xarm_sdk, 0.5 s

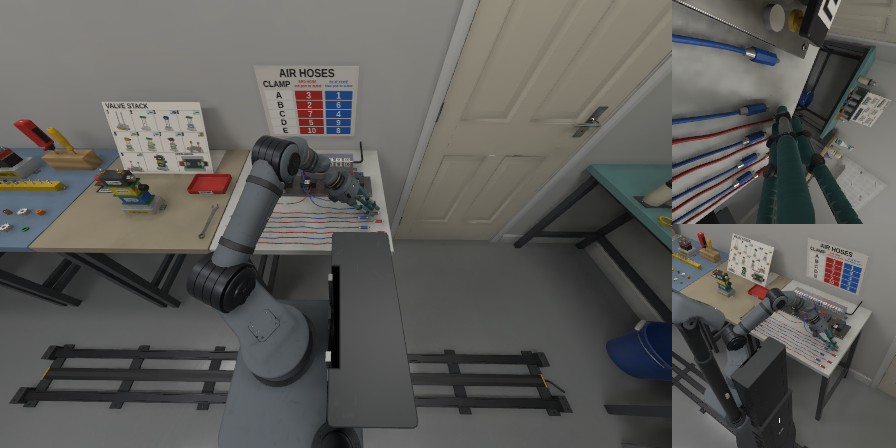R -201 -503 875, -71 0 -71, -35 -87 35, 21. Base. Head -89 52. Camera -60 93 1546, 1 -61 -79, -100 -1 0
arm.set_servo_cartesian([-201.1, -503.4, 874.7, 153.8, 37.8, -39.0])
arm.set_gripper_position(142)
base.move(0.0, 0.0, 0.0)
head.move(-89.4, 52.0)

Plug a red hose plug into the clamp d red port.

arm.set_servo_cartesian([-201.3, -503.4, 869.3, 153.4, 37.9, -38.7])
arm.set_gripper_position(75)
base.move(-0.2, 0.0, 0.0)
head.move(-89.3, 52.0)
